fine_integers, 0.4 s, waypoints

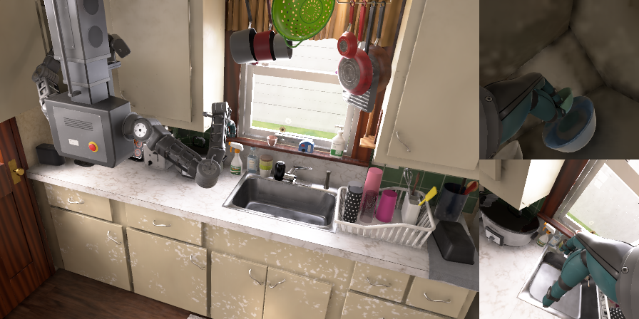R 418 -456 415, 0 0 -100, 100 0 0, 96, tips 15 -12 123, 21 106 124, 4 106 125, -13 107 122. L 682 467 788, 53 0 -85, -85 -1 -53, 0, tips 16 -39 124, 22 -52 125, 5 -50 124, -12 -56 121. Base. Camera -1169 -1100 1176, 84 30 -46, 35 -94 4
41806,-45588,41541,22198,22224,-11,9600,1495,-1204,12306,2111,10565,12424,396,10633,12532,-1254,10668,12163,68221,46701,78838,-19169,18954,-5431,0,1606,-3868,12391,2154,-5163,12528,496,-5045,12362,-1174,-5559,12132,0,0,0

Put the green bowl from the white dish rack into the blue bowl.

41798,-45587,41539,22199,22226,-9,9600,1492,-1200,12307,2113,10562,12425,393,10631,12533,-1256,10666,12164,68136,46704,75260,-20429,20348,-3535,27,1735,-6081,11472,1965,-3649,11799,500,-4562,12081,-1160,-5342,12051,-1,1,1
